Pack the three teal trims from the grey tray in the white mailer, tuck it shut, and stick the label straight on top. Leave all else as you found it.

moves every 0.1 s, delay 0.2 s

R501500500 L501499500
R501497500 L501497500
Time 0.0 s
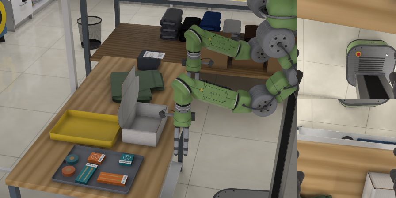C531 R551755703500600500490500400126t518426647i518574647m482574647r482426647e625712709 L533766609500600500511500599126t518574647i518426647m482426647r482574647e608721611

R501491500e500492500 L501491500e500492500
R501486500e500486500 L501486500e500486500
R501487500e500486500 L500486500e500486500
R501493500 L501493500
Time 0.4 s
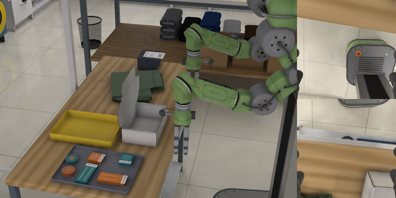C531 R551752703500600500490500401126t518426647i518574647m482574647r482426647e625709709 L533763609500600500511500599126t518574647i518426647m482426647r482574647e608718611

hold
hold
hold
hold
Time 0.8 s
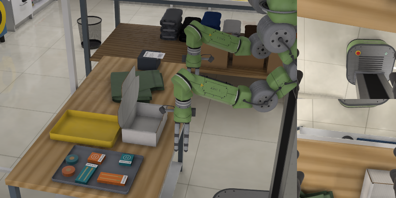C531 R551750703500600500490500401126t518426647i518574647m482574647r482426647e625707709 L533761609500600500511500599126t518574647i518426647m482426647r482574647e608716611

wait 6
B502502499
B508508496
B518517491
B529527487
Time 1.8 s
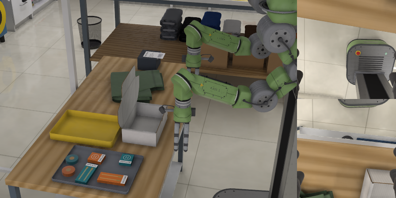C531 R551750703500600500490500401126t518426647i518574647m482574647r482426647e624707708 L532761609500600500511500599126t518574647i518426647m482426647r482574647e606716610

B537535483
B542540480
B545542479
B545542479
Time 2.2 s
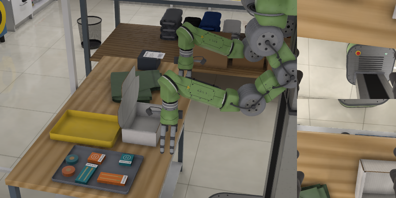C531 R536750694500600500485500401126t518426647i518574647m482574647r482426647e610707697 L513761601500600500516500599126t518574647i518426647m482426647r482574647e588716599

B542539480
B536534482
B529527486
B520519490
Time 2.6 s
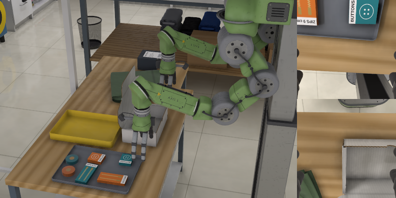C531 R518750685501600500479500402126t518426647i518574647m482574647r482426647e593707683 L490762594500600500522500598126t518574647i518426647m482426647r482574647e565716587

B510510495
hold
hold
hold
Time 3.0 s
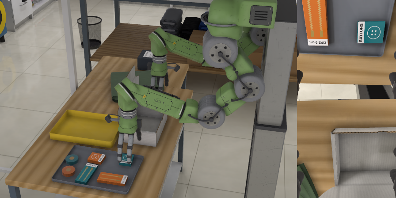C531 R513750683501600500477500403126t518426647i518574647m482574647r482426647e588707680 L483762592500600500523500597126t518574647i518426647m482426647r482574647e558716584

hold
hold
hold
hold
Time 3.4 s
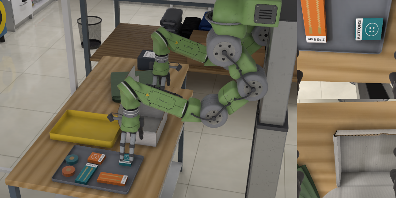C531 R514750683500600500477500403126t518426647i518574647m482574647r482426647e588707680 L484761592500600500523500597126t518574647i518426647m482426647r482574647e558716584

hold
hold
R501496503500496501500t500502500i500499500m500499500r500501500 L501500502500510500500t500498500i500502500m500502500r500498500
R499493506500493501500t500507502i500490503m500490503r500510503 L500501503500521500500t500493503i500511504m500511504r500489504
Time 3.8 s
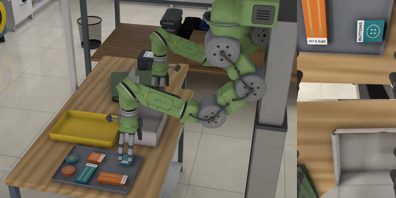C531 R513750683500600500477500403126t518426647i518574647m482574647r482426647e588707680 L483761592500600500523500597126t518574647i518426647m482426647r482574647e558716584

R498492507500491501500t500502500i500498500m500498500r500502500e496498500 L499502504500528500500t500498500i500502500m500502500r500498500e499501500
R497491508500491501500t500503499i500497499m500497499r500503499e496499500 L499503504500532500500t500497499i500503499m500503499r500497499
R497489510501489501500t500502499i500499498m500499498r500501498 L499502504500537500500
R497488512501487501500t500503499i500497499m500497499r500503499 L500502503500541500500t500497499i500502499m500502499r500498499
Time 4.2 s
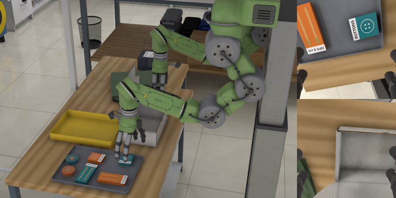C531 R512747686499600500489500401122t518430647i518569648m482569648r482431648e587706680 L483762594500600500558500582122t518570647i518432648m482432648r482568648e557717584

R496486514500486501500t500504500i500496500m500496500r500504500 L500501503500544500500t500496500i500504500m500504500r500496500
R495485516500485501500t500504500i500495500m500495500r500505500 L500502504500547500500t500496500i500505500m500505500r500495500e496514501
R494486517500484502500t500503500i500495500m500495500r500505500 L499502505500550500500t500496500i500504500m500504500r500496500
R493488518500483502500t500503500i500495500m500495500r500505500 L498503505500552500500t500497500i500504500m500504500r500496500
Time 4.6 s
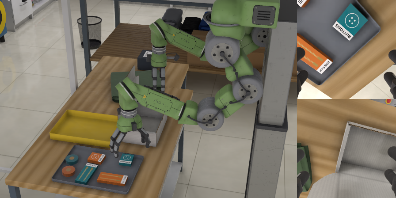C531 R510742692497600500510500400112t518436647i518564647m482564647r482436647e584703680 L482763595500600500595500530113t518565647i518436647m482436647r482564647e556721585

R492490519500482502500t500503500i500495500m500495500r500505500 L498503506500554500500t500498500i500504500m500504500r500496500
R491492520500480502500t500505500i500495500m500495500r500505500 L498504507500556500500t500495500i500504500m500504500r500496500
R490493521500479502500t500503500i500495500m500495500r500505500 L498504507500557500500t500497500i500504500m500504500r500496500e497504501
R490494521500479502500t500505500i500495500m500495500r500505500e483501508 L498504507500557500500t500495500i500504500m500504500r500496500e497500501
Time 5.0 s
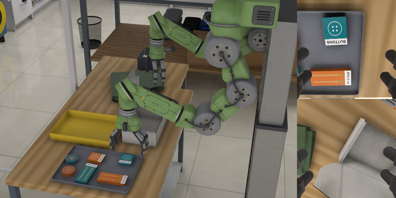C531 R506737700495600498536500407101t518440647i518558647m482558647r482443647e578703682 L481765598500600500588500453104t518560647i518441647m482441647r482559647e554725585

R490496521500480502500t500503500i500496500m500496500r500504500e490503505 L499504507500558500500t500497500i500504500m500504500r500496500e497503501
R489498521499480502500t500505500i500495500m500495500r500505500e493499504 L499504507500558500500t500495500i500504500m500504500r500496500e495508502
R488499521499479501500t500503500i500495500m500495500r500505500e481499511 L498503507500557500500t500492500i500504500m500504500r500496500e497504501
R488499521499479501500t500505500i500495500m500495500r500505500 L498504507500556500500t500495500i500505500m500505500r500495500
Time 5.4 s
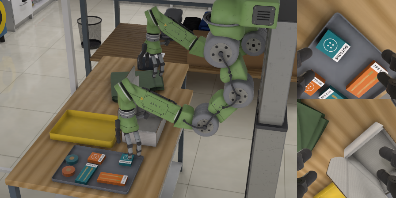C531 R501736709493600495562500422091t518445647i518552647m482552647r482448647e572701685 L480767601500600500523500403094t518555647i518446647m482446647r482554647e552727586

R488499521499481502500i500496500m500495500r500504500 L498504506500555500500t500494500i500505500m500505500r500495500
R489499520500483502500t500506500i500495500m500495500r500505500 L499503506500554500500t500498500i500505500m500505500r500495500
R490499520500484501500t500503500i500495500m500496500r500505500 L499502504500552500500t500494500i500505500m500505500r500495500
R490499520499484501500t500505500i500495500m500495500r500505500 L499502504500549500500t500497500i500505500m500505500r500495500
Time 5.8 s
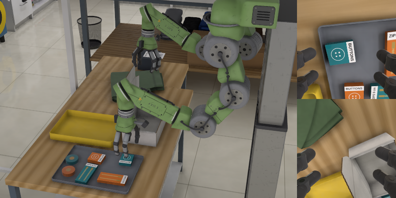C531 R496736718494599491582500443080t518451647i518547647m482546647r482453647e564700690 L479769604500600500445500417081t518548647i518451647m482451647r482549647e551729586

R490499518499485501500t500503500i500495500m500495500r500505500 L500502503500546500500t500494500i500505500m500505500r500495500
R491499517500487501500t500505500i500495500m500495500r500505500 L500502503500543500500t500497500i500505500m500505500r500495500
R493499513500489501500i500495500m500496500r500505500 L499501503500538501500i500505500m500505500r500495500
R495499511500490501500t500505500i500495500m500495500r500505500 L500502503500535500500t500496500i500505500m500505500r500495500
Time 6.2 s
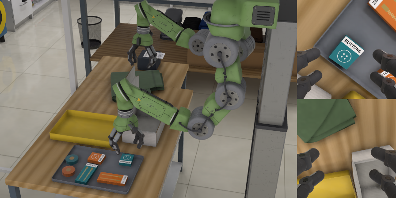C531 R491736726496599488593499462069t518456647i518541647m482541647r482459647e557696696 L478770605500600500404500471069t518542647i518457647m482457647r482543647e549731587

R496499509499491501500t500505500i500496500m500495500r500504500 L500502503500530500500t500494499i500508499m500508499r500492499
R496499508499492501500t500505500i500497500r500503500 L500502503500525500500t500482497i500524495m500524495r500476495
R498499505500495501500t500505500 L500500502500514500500t500498500i500503500m500503500r500497500
Rt500507499i500489498m500489498r500511498 L500499501500505500500t500504501i500494501m500494501r500506501
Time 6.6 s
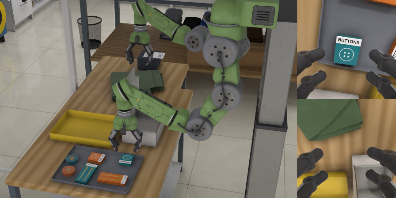C531 R489736730497599486597500475058t518462647i518536647m482535647r482464647e554694699 L478771607500600500401500515049t518533646i518469645m482469645r482531645e548732587

R501499499t500502500i500499500m500499500r500501500
Rm500502500
Rm500505501 L501500499
L501500499
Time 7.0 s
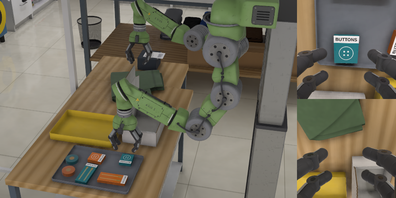C531 R488736731496599486597500477050t518466646i518532646m482532646r482468646e554694699 L478771607500600500402500520057t518537646i518464646m482464646r482536646e548732588

hold
R501499499i500501500r500499500
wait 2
L501509499
L501519498
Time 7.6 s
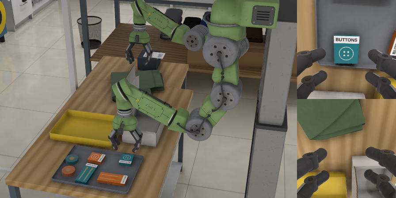C531 R488736731496599486597500477053t518466647i518534647m482534647r482466647e554694699 L478771607500600500402500520058t518537647i518463646m482463646r482537646e548732588

L501523498
L501523499
L501520499
L501517499
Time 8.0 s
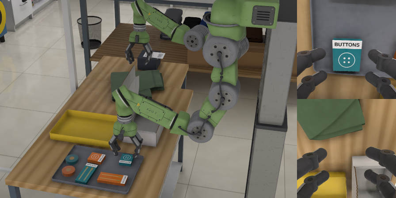C531 R488736731496599486597500477053t518466647i518534647m482534647r482466647e554694699 L478780607500600500402500520058t518537647i518463646m482463646r482537646e550735587

L501513500
L501509500
L501504500
hold
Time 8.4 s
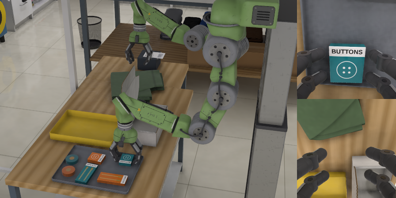C531 R488736731496599486597500477053t518466647i518534647m482534647r482465647e554694699 L478786607500600500402500520058t518537647i518463646m482463646r482537646e551735587

L501500499
Lt500497500i500503500m500503500r500497500
Lt500492500i500508500m500508500r500492500
Lt500488500i500512500m500512500r500488500
Lt500498500i500503500m500503500r500497500
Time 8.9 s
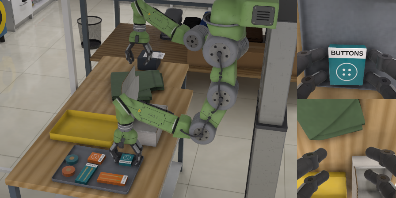C531 R488736731496599486597500477053t518466647i518534647m482534647r482466647e554694699 L478786607500600500402500520055t518535647i518464646m482464646r482536646e551736587

Lt500496499i500508499m500507499r500493499
Lt500492498i500513497m500513497r500488497
Lt500491498i500513497r500487497
hold
hold
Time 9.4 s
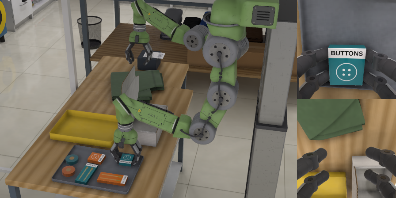C531 R488736731496599486597500477053t518466647i518534647m482534647r482466647e554694699 L478786607500600500402500520045t518531647i518470646m482470646r482531646e551736587

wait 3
L501499500
hold
L501499499
L501499499
Rt500502500i500497500m500498500r500503500 L501497499
Rt500505499i500493499m500492499r500507499 L501490500
Rt500502500i500498500m500498500r500502500 L501480500
Rt500502500i500497500m500497500r500503500 L501470500
Rt500510498i500486497m500486497r500514497 L501464500
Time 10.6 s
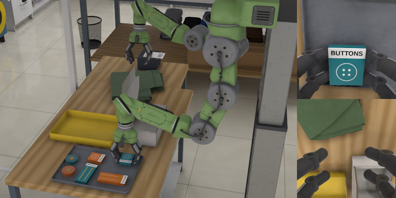C531 R488736731496599486597500477046t518469646i518530646m482530646r482469646e554694699 L478784607500600500402500520045t518531647i518470646m482470646r482531646e551735587

Rt500502500i500498500m500498500r500502500 L503462504500496500500
Rt500503501i500497501m500497501r500503501 L507464508500491500500
Rt500503500i500496500m500496500r500504500e499501500 L511477514500485500500e503483502
Rt500513496i500482494m500482494r500518494 L515491520501480499500
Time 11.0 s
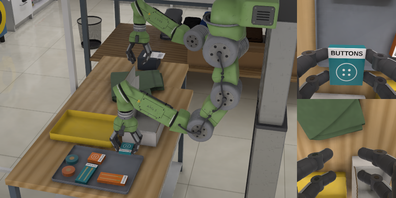C531 R488736731496599486597500477035t518474646i518524645m482524646r482476645e554694699 L479769608499600500401499516045t518531647i518470646m482470646r482531646e549731588

Rt500503500i500498500m500498500r500502500 L518498525501475499500
Rt500506499i500492498m500492498r500508498 L519501529500471500500
Rt500496502i500508503m500508503r500492503 L517501533501468500500
L515501534502468501500
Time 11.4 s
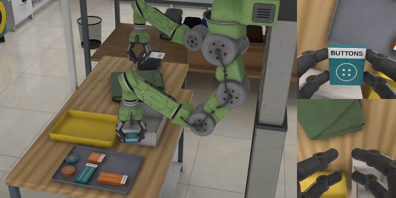C531 R488736731496599486597500477019t518481645i518516644m482516644r482484644e554694699 L485764617500600500401500484045t518531647i518470646m482470646r482531646e553726588

L511500536502468501500
L507500537503468502500
L505500538503468502500
L504500539503469502500
